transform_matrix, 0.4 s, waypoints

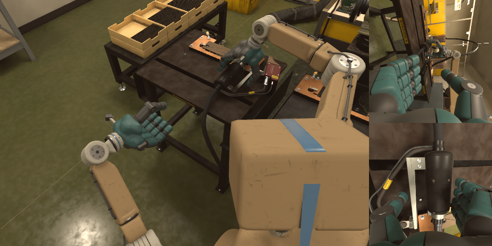R 530 -667 65, 30 3 -95, 95 -3 30, 123, tips 0 -76 181, 43 73 184, 14 73 184, -14 73 184, -43 73 184. L 579 -191 161, -9 -98 -18, -10 -17 98, 55, tips 0 42 181, 43 -39 183, 14 -39 183, -14 -39 183, -43 -39 183. Camera 95 208 856, 43 -47 -77, -78 -63 -5
right matrix: 0.016 0.953 0.304 0.530 0.999 -0.027 0.031 -0.667 0.038 0.303 -0.952 0.065; gripper: 0.123; thumb: 0.000 -0.076 0.181; index: 0.043 0.073 0.184; middle: 0.014 0.073 0.184; ring: -0.014 0.073 0.184; little: -0.043 0.073 0.184
left matrix: 0.991 -0.098 -0.090 0.579 -0.106 -0.170 -0.980 -0.191 0.081 0.981 -0.179 0.161; gripper: 0.055; thumb: 0.000 0.042 0.181; index: 0.043 -0.039 0.183; middle: 0.014 -0.039 0.183; ring: -0.014 -0.039 0.183; little: -0.043 -0.039 0.183

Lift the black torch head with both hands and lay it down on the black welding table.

right matrix: 0.013 0.950 0.311 0.533 0.999 -0.023 0.027 -0.667 0.033 0.310 -0.950 0.052; gripper: 0.124; index: 0.043 0.074 0.183; middle: 0.014 0.074 0.183; ring: -0.014 0.074 0.183; little: -0.043 0.074 0.183
left matrix: 0.991 -0.098 -0.090 0.578 -0.106 -0.169 -0.980 -0.191 0.081 0.981 -0.178 0.161; index: 0.043 -0.039 0.184; middle: 0.014 -0.039 0.184; ring: -0.014 -0.039 0.184; little: -0.043 -0.039 0.184
